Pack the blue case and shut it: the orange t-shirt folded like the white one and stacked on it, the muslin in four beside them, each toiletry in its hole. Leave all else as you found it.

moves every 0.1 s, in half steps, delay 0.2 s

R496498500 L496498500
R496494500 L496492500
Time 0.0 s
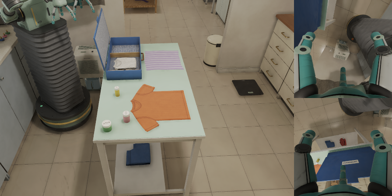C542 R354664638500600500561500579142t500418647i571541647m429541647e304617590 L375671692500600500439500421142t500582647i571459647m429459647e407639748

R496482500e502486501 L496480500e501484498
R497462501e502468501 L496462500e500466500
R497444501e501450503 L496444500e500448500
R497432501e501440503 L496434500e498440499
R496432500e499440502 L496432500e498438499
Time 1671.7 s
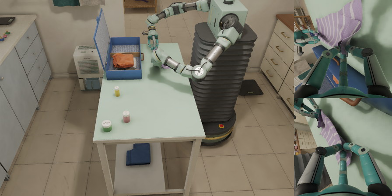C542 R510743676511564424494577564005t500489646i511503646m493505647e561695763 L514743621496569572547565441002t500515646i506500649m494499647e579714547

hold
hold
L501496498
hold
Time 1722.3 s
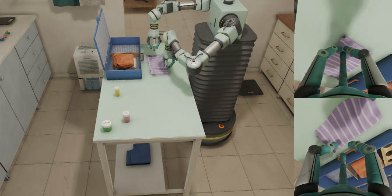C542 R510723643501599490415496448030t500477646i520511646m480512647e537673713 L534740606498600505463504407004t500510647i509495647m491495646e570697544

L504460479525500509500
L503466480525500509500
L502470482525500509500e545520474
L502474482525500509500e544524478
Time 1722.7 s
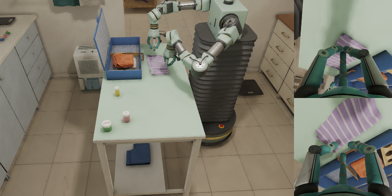C542 R510723643501599490415496448030t500477646i520511646m480512647e537673713 L534733602493598519462515409004t500510647i509495647m491495646e577697537

L502480485522500509500
L501484487521500508500
L501488491519500507500
L501490491516500505500
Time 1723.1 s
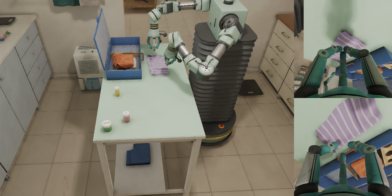C542 R510723643501599490415496448030t500477646i520511646m480512647e537673713 L534729599489594533461526412004t500510647i509495647m491495646e584700532

L500494493511500505500
hold
hold
hold
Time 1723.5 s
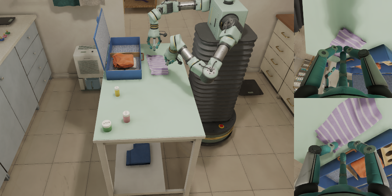C542 R510723643501599490415496448030t500477646i520511646m480512647e537673713 L534727598485590541460533414004t500510647i509495647m491495646e590702530

hold
B500504500
B500515499
B500530497
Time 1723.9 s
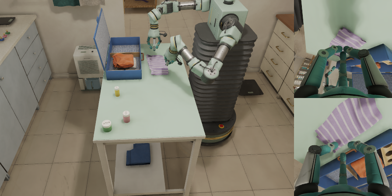C542 R510723643501599490415496448030t500477646i520511646m480512647e537673713 L534727598485589542460534415004t500510647i509495647m491495646e590703530

B500540497
B501542497
B501536498
B500523498
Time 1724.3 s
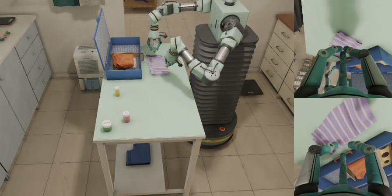C542 R510723634501599489414495449030t500477646i520511646m480512647e538673703 L534727589485590542459533415004t500510647i509495647m491495646e590703519

hold
hold
hold
hold
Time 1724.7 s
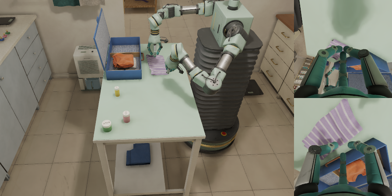C542 R511723621501600491414496449030t500477646i520511646m480512647e539673694 L534728576485589543459534415004t500510647i509495647m491495646e589703510

hold
hold
hold
hold
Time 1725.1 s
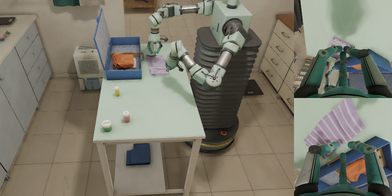C542 R511723624501599490414496449030t500477646i520511646m480512647e539673694 L534727579485589542459533415004t500510647i509495647m491495646e590703510

hold
hold
hold
hold
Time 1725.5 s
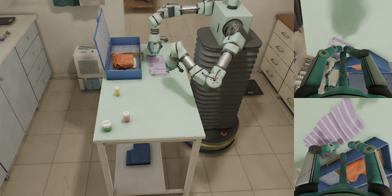C542 R511723624501599490414496449030t500477646i520511646m480512647e539673694 L534727578485589542459534415004t500510647i509495647m491495646e590703510

R502498497500492500500t500496500i503502500m497502500 L503496499502500501500t500503500i502498500m498498501
R502498497502486501500t500490500i508505500m491505500 L501496498504498500500t500512500i510494500m491494501
R500498496502478501500 L502494497506498501500t500519500i517490500m484490500
R500498493503474502500 L501494494508498503500t500524500i522488500m479488500
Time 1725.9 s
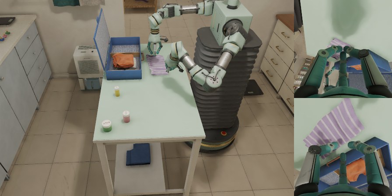C542 R511723623501599490414496449032t500476647i521512646m480512647e538673693 L534727578485589543459534415005t500510647i509495647m491495647e590703510

R499498490503470502500 L501494494508498503500t500526500i524487500m476487500
R501498487503468502500 L503496492508498503500t500524500i523487500m477487500
R501500487503466502500 L503494492510496504500t500516499
R501502487502464504500 L503494492511496502500
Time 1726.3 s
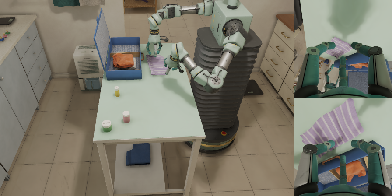C542 R511723622502600492422496437049t500467647i528516646m472517647e538673691 L534727577484587546460537416056t500537647i531483647m470483647e592704509

R500504486502462504500 L501494491511496502500
R500504486503458502500 L501494491512496503500
R498504485503456502500 L502494489512496503500
R498504485503454502500 L502494489512496503500
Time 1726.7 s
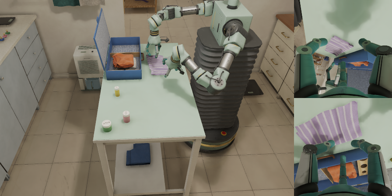C542 R510724619502600494436496423050t500467647i528516646m471517647e539675687 L534726576482584550461541418089t500553646i546474647m455474647e596705507

R499506483504454505500 L502494489512496503500
R499506483504452505500e505520458 L504494490514496504500
R499508483505450503500 L504494490514496504500
R497510482505450503500 L504494490514496504500
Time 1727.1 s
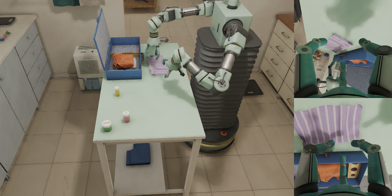C542 R509725617502600496458497410050t500467647i528516646m471517647e539676682 L534726574480580556462546420090t500553646i546474647m454474647e600706506

R497510482503450502500 L502494489515496502500
R497510482502450504500 L502496489515496502500
R499512483501450503500 L504496490515496502500
R498512485501450503500 L504496490515494502500
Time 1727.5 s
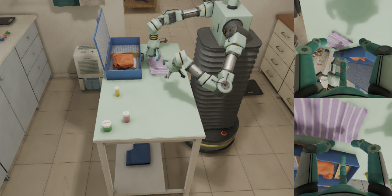C542 R509727613501600499485500401050t500467647i528516646m471517647e540679676 L534725572477575562463552423090t500553646i546474647m454474647e604708505

R498514485500450500500 L503496492513494501500
R496516483500450500500 L503496492513494501500
R496518483500452500500 L503496492513494501500
R498518485500452500500 L503496492513494501500
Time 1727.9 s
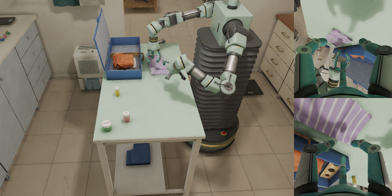C542 R508729610500600500513500401050t500467647i528516646m471517647e541682672 L534725570474569567464558427090t500553646i546474647m454474647e609710505

R497520486499454502500 L504496493513494501500
R499520487499456502500 L504496493513496501500e515518507
R499520487499458502500 L504496493512496500500e512518507
R499518487500460500500 L501496494511496502500
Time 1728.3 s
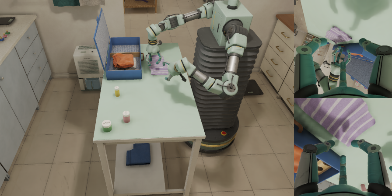C542 R507733607500600500539500408050t500467647i528516646m471517647e543685667 L534724569472564571466563430090t500553646i546474647m454474647e612712505

R497520489500462500500 L503496495509496501500
R497518489500464500500 L502496497509496501500
R498516492499466502500 L502496497509496501500
R500516493499470502500 L504496498509496501500
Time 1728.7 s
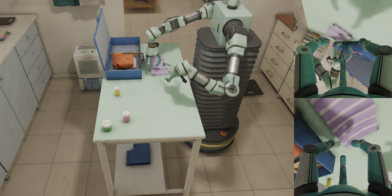C542 R506737605500600500560500420050t500467647i528516646m471517647e544688663 L534724567470559575468567434090t500553646i546474647m454474647e615714505

R499514494499472502500 L504498498509496501500
R500512496500476500500 L504496498
R502506497500484500500 L503498499504498500500
R503502499
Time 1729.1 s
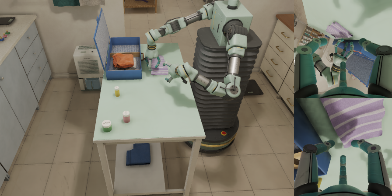C542 R505740603500600500573500432050t500467647i528516646m471517647e546690661 L534724567468555577469571436090t500553646i546474647m454474647e617716506

hold
hold
hold
R502506501
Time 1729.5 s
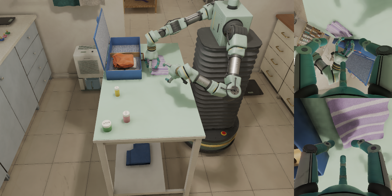C542 R505741602500600500578500437050t500467647i528516646m471517647e546690659 L534724566467554578469572438090t500553646i546474647m454474647e618716506

R502516501
R500524500
R500526500
R502526501
R503526502
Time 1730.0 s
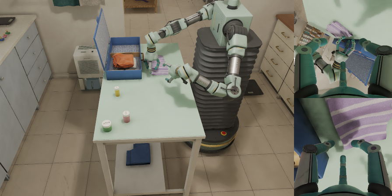C542 R505744602500600500578500437050t500467647i528516646m471517647e547691659 L534724566467554578469572438090t500553646i546474647m454474647e618716506

R503522502
R503520502
R503516502
R503512502
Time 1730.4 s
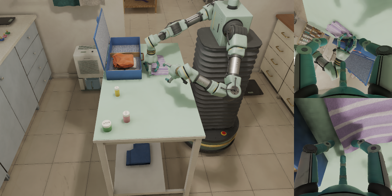C542 R504749602500600500578500437050t500467647i528516646m471517647e548693658 L534724566467554578469572438090t500553646i546474647m454474647e618716506

R503506502
hold
hold
R507498504t500504500i497499500m504498500
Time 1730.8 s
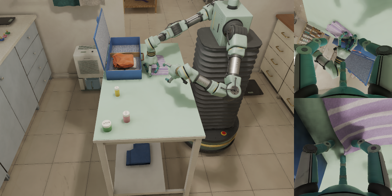C542 R504751602500600500578500437050t500467647i528516646m471517647e549694657 L534724566467554578469572438090t500553646i546474647m454474647e618716506

R508498505t500512500i490495500m511494500
R510498506t500512500m511494500
R510498506t500512500i490495500m511493500
R510498506t500505500i490494500m505497500
R510498506t500505500i496498500m505497500
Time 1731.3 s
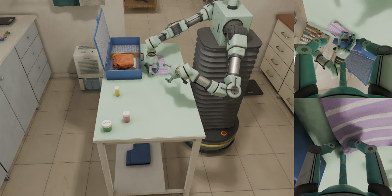C542 R505751602500600500578500437030t500479647i521512647m481511647e548695658 L534724566467554578469572438090t500553646i546474647m454474647e618716506

R512498507t500504500i495497500m504498500
R512500507t500502500i497499499m503498499
R512498507t500505498i493496497m507496496
R512498507t500501500i499499500m503498499
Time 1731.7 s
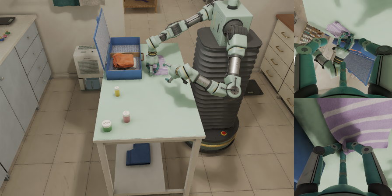C542 R507751603500600500578500437016t500485647i515508647m486508647e548696659 L534724566467554578469572438090t500553646i546474647m454474647e618716506

R511496505t500504498i496497498m505497497
R511496505t500506497i493496496m508496496
R511496505
R510496506
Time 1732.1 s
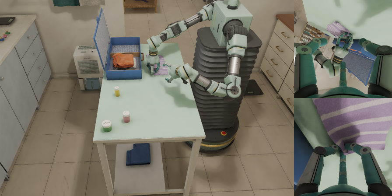C542 R508751603500600500578500437007t500488645i511506645m491505645e548697661 L534724566467554578469572438090t500553646i546474647m454474647e618716506

R508498505i495497498
hold
R505496503t500503499
Rm505499498
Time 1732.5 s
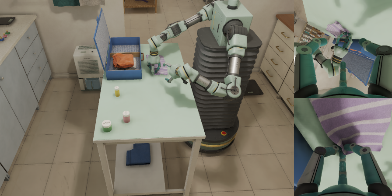C542 R509751604500600500578500437004t500490644i510506644m492503644e548698663 L534724566467554578469572438090t500553646i546474647m454474647e618716506

Ri496498498m504499499
Rt500502499m503500499
Rt500503499i495497498m505499498
Rt500504498i494497497m506498497
Ri494496497
hold
Rt500504498m506498497
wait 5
R503492502
R503488502
R503482502
R505478503
